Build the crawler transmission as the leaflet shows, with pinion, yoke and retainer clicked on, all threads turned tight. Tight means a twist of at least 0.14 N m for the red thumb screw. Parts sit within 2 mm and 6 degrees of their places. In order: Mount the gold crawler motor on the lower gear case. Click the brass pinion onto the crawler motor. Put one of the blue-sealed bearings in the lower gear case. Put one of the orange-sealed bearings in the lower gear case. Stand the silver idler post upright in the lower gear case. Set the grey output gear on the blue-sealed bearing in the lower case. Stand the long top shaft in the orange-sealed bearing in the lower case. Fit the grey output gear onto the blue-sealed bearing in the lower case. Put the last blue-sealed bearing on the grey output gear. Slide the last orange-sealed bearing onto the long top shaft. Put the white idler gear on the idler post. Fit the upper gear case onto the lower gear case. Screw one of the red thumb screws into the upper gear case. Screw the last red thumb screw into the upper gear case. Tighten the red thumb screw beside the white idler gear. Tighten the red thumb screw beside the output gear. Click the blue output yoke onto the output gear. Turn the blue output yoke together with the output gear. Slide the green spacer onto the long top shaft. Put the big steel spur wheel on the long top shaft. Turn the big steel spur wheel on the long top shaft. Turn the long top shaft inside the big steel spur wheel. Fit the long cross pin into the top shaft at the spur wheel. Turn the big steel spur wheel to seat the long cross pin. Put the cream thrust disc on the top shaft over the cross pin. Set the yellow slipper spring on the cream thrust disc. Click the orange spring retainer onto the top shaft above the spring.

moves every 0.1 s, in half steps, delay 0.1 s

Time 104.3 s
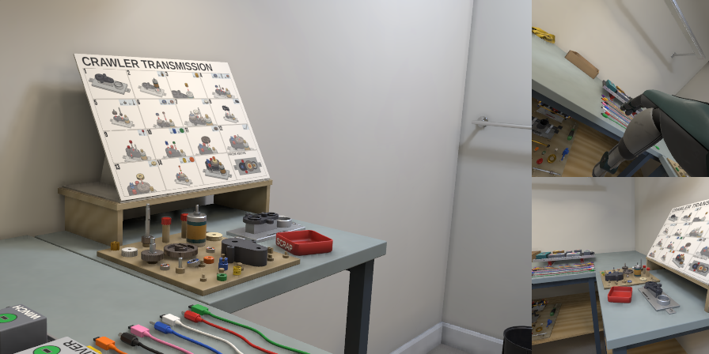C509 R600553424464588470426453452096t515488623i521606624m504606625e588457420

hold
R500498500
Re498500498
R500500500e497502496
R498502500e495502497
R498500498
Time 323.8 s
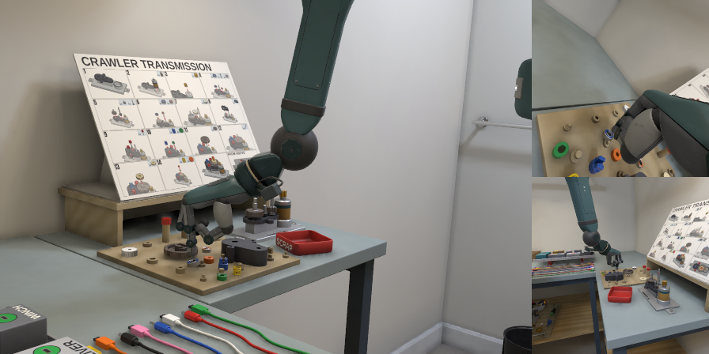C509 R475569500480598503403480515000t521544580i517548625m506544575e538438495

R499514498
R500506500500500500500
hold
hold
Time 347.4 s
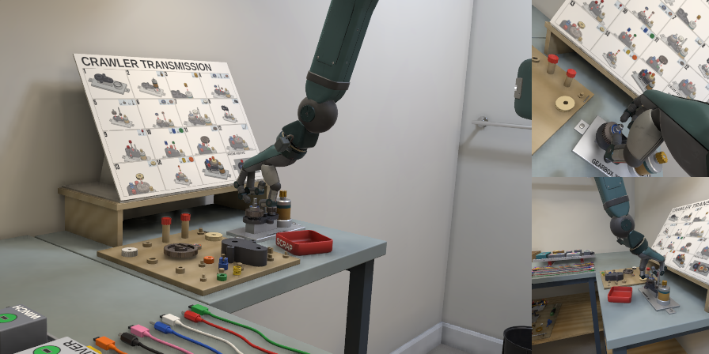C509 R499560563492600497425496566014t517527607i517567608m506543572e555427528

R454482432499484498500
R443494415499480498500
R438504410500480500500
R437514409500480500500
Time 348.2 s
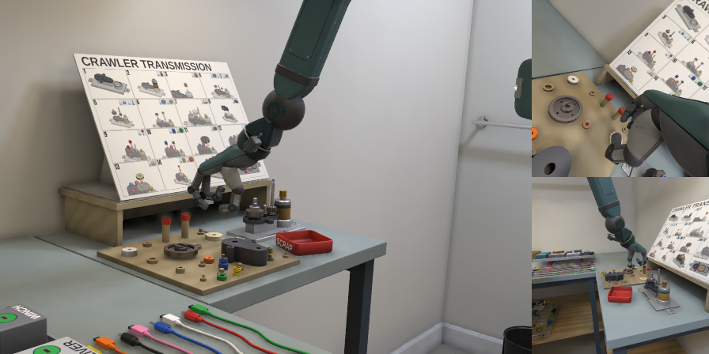C509 R478563532494600495411497545014t517527607i517567608m506543574e544433511

R480526467
R488516482498496501500
R494508489501498502500
hold
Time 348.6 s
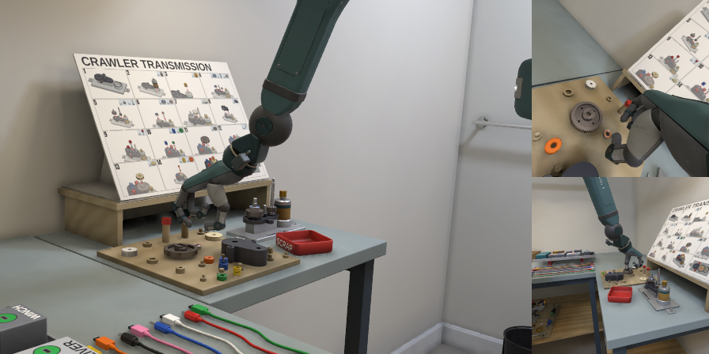C509 R474568527494600494409497541014t517527607i517567608m506543574e541437509

R499502498
hold
R500500500
hold
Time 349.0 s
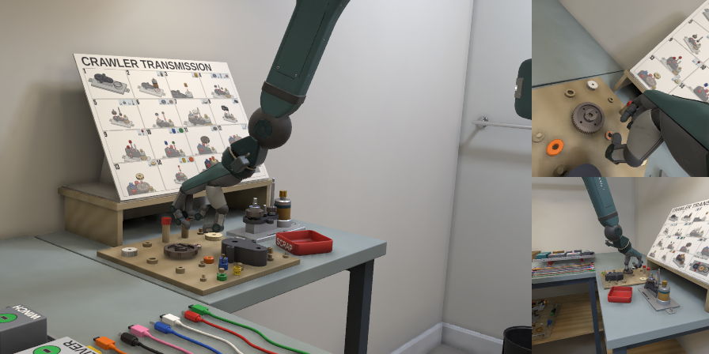C509 R473568526493600494409496541014t517527607i517567608m506543574e541438509

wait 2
R500512500t500501500i500499500
R500524500t500503499i500497499m500500499
R503530501t500501500i500499500m500501501
R501528502t500503499i500497499m500500499
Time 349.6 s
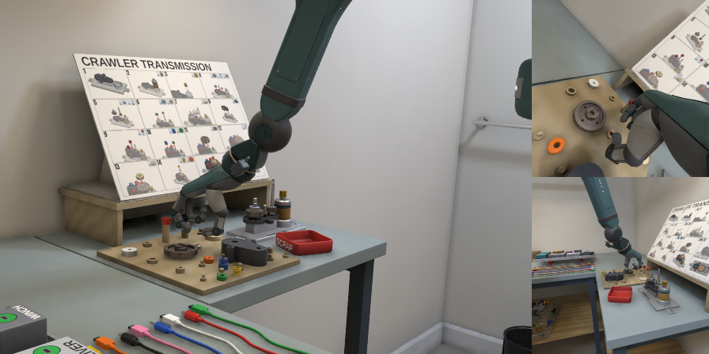C509 R473571526494600494409496541011t517528606i517566607m506543573e541441509

R500522500t500499500i500499500m500500501
R500516500t500502499i500497499m500500499
Rt500499501i500501501m500500501
Rt500501500i500499500
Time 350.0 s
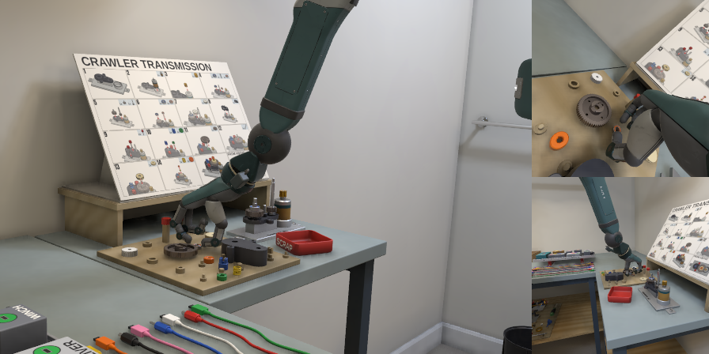C509 R474575526494600494409496541009t517529606i518564607m506543573e540444509

Rt500500501i500501501
hold
Rt500505500i500495500
hold
hold
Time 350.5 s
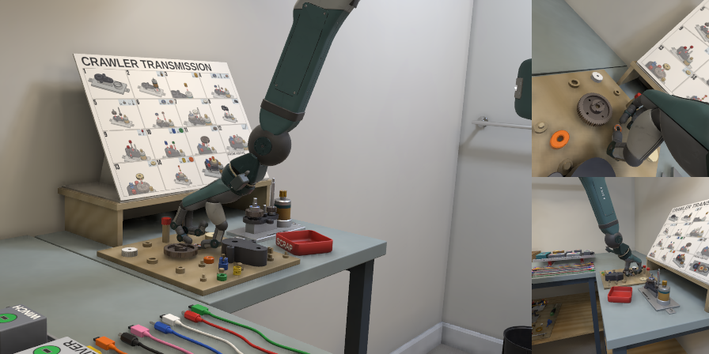C509 R474575526493600494409496541004t517533606i518561608m506543574e540444509

Ri500495500
Ri500500501
Rt500499499i500498499
Rt501501498i501497498m500500498
Rm500500497
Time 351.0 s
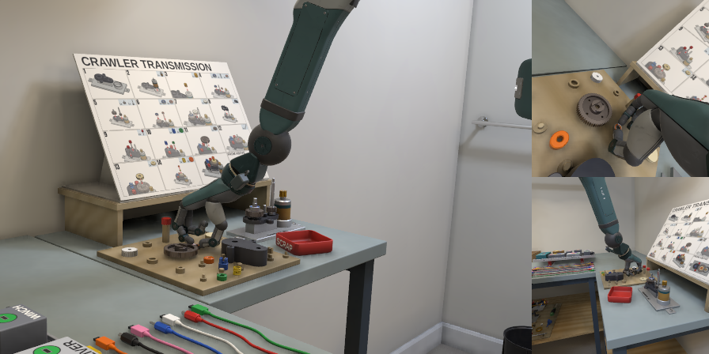C509 R474575526493600494409496541003t517533606i518559608m506543574e540444509

R500498500t501504498i501496498m500500497
R500490500i501495498m500500497
R500478500t500505498i501494498m500500497
R500474500m500500497
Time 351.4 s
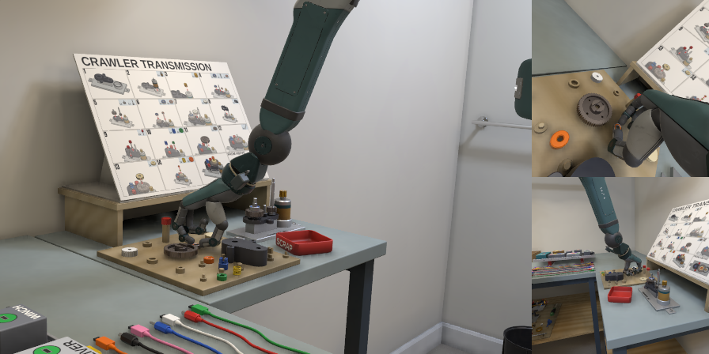C509 R474574526493600494409496541003t518533606i519559608m506543570e540442509

R500476500m500500497
R500484500
Rm500500497
hold
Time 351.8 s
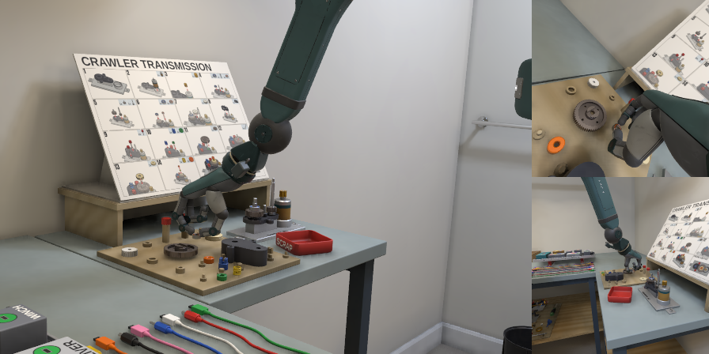C509 R474570526493600494409496541003t518533606i519559608m506543567e541439509

hold
R506482506500502500500i501494497m500501498
R510460515
R515434524500504500500
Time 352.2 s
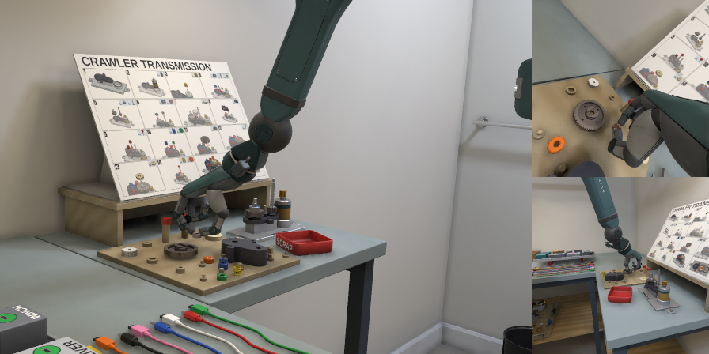C509 R474567527493600494409496542003t518533606i519559608m506544564e542436509

R521418530499506498500
R526410536499508498500
R534412546500510500500
R543426559500514500500
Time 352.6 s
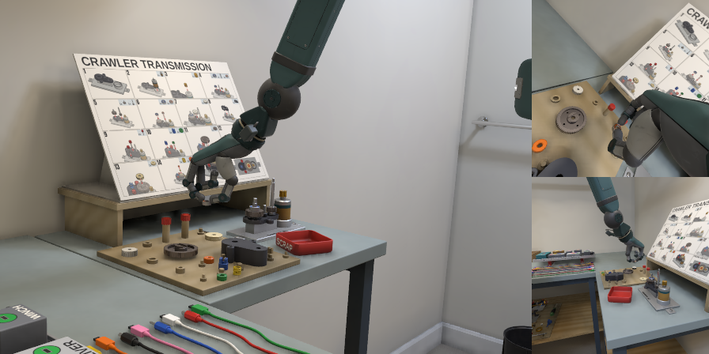C509 R479551534493600495411497546003t518533606i519559608m506544563e549420511

R549444571500516500500
R557468581499518498500
R560486586499520498500
R563500589500522500500
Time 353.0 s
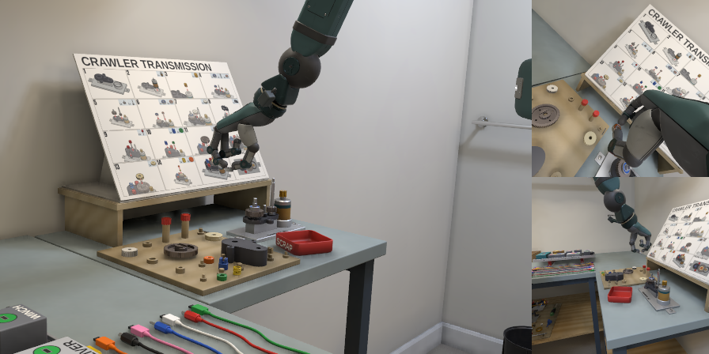C509 R489541548493600495418497556003t518533606i519559608m506544563e558413518

R563510589500520500500
R561518583500520500500
R552524576500518500500
R541524560502512499500
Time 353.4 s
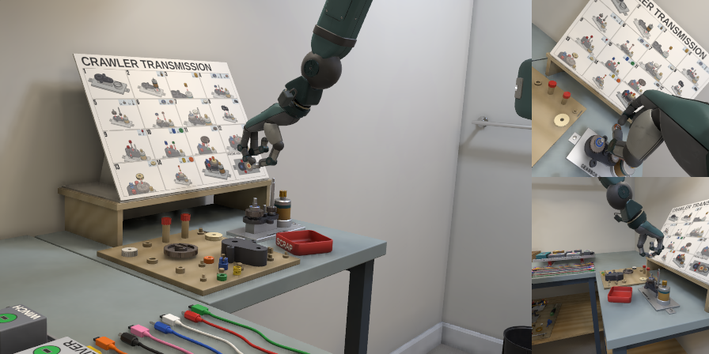C509 R502543565492600496427497568003t518533606i519559608m506544563e562414527

R532520542502508499500
R521512527500506500500
R513508516500504500500
R506504508
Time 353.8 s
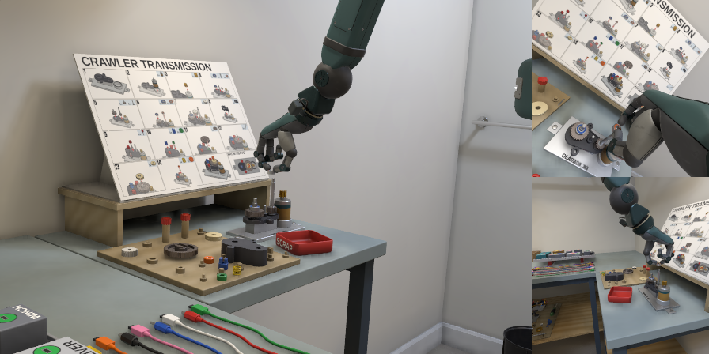C509 R507547572492600497431497572003t518533606i519559608m506544563e564417531

hold
hold
hold
hold
R501504502
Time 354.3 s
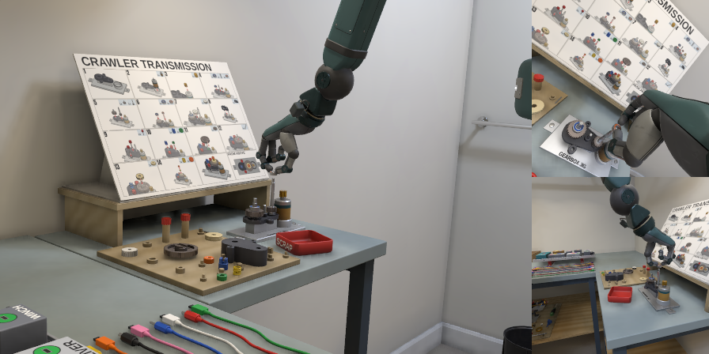C509 R508547573492600497431497572003t518533606i519559608m506544563e564417531

R500510500
R500514500
R500512500
hold
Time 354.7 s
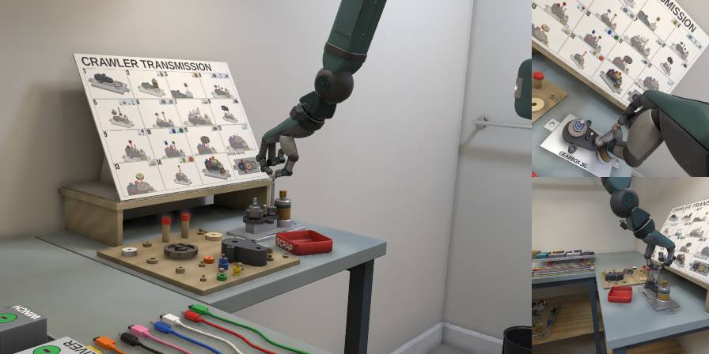C509 R508549573492600497431497572003t518533606i519559608m506544563e563419532

hold
hold
R500516500
R500532500
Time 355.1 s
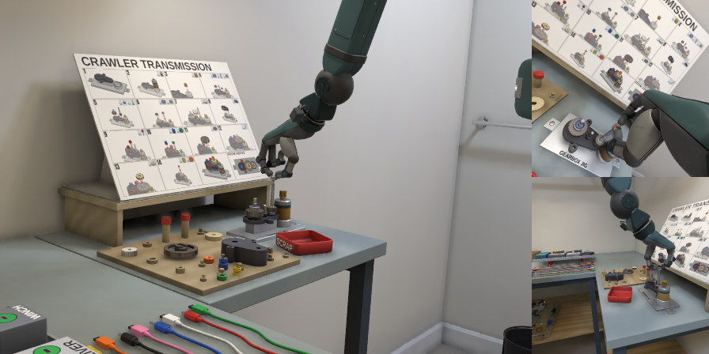C509 R508550573492600497431496572003t518533606i519559608m506544563e563420532

R500544500
R500546500
R500544500
R500538500
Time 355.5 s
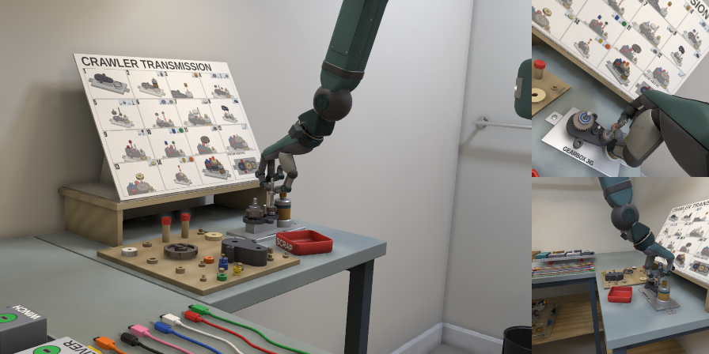C509 R508560573492600497431497572003t518533606i519558608m506544563e560427534

R500528500
R500518500
R500508500
hold
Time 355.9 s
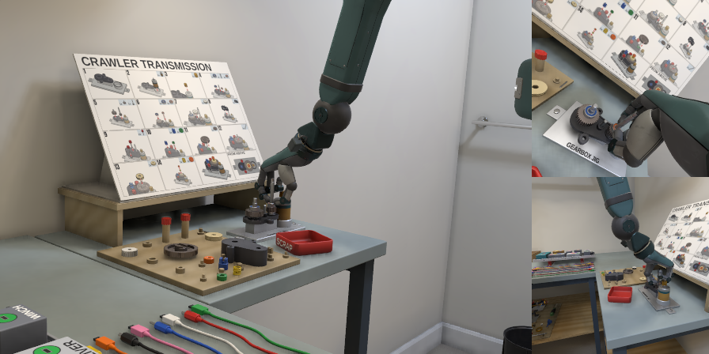C509 R508564573492600497431497572003t518533606i519558608m506544563e559431535

hold
hold
Rt500503499i500497499
Rt500501500i500499500
Rt500498500i500502500
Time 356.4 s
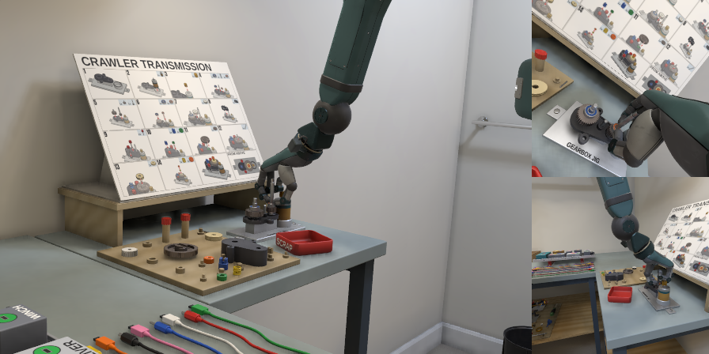C509 R508564573492600497431497572003t517533607i519558608m506544563e559431535

Rt500495500i500505500
Rt499490500i499512500m500499503
Rt500493500i499510500m500500506
Rt500496500i499506499m500500506
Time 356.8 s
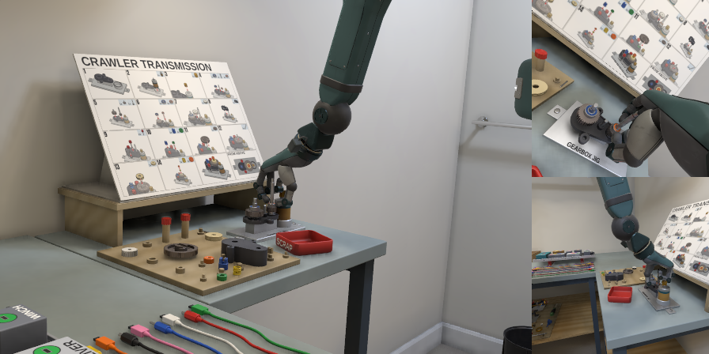C509 R508564573492600497431497572016t517525607i518568608m506544566e559431535

Rm500500506
Ri499500500m500500505
hold
Rm500500502
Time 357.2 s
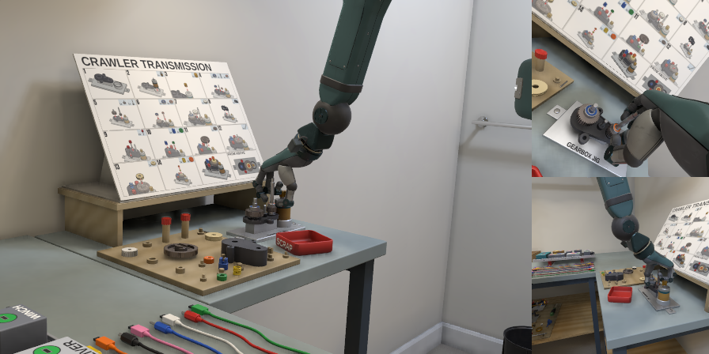C509 R508564573492600497431497572017t517524606i517570608m506544573e559431535

hold
R500490500
R500472500m500500501
R500448500
R499424498
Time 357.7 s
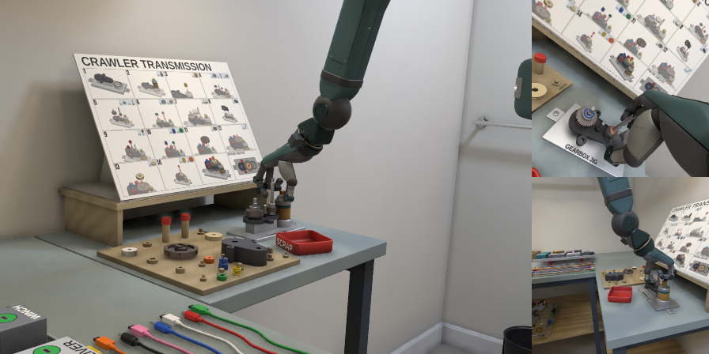C509 R508559573492600497431496572017t517524606i517570608m506544574e560426534

R482428483500494500500
R455456454503484496500
R432486432504474495500
R423498423505472497500
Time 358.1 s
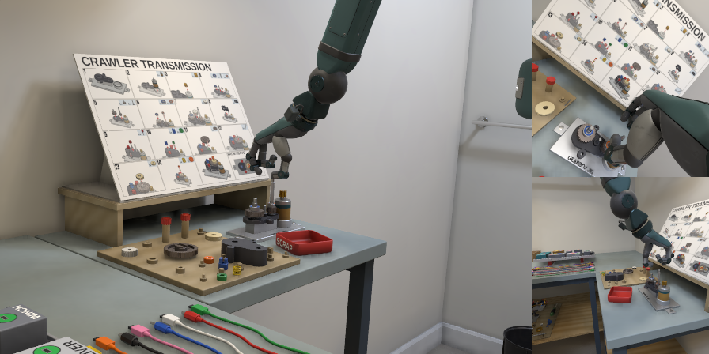C509 R500548566494600498424496565017t517524606i517570608m506544574e559419527

R423502421504472498500
R423504421504474498500
R423504421504474498500
R423508421505474497500
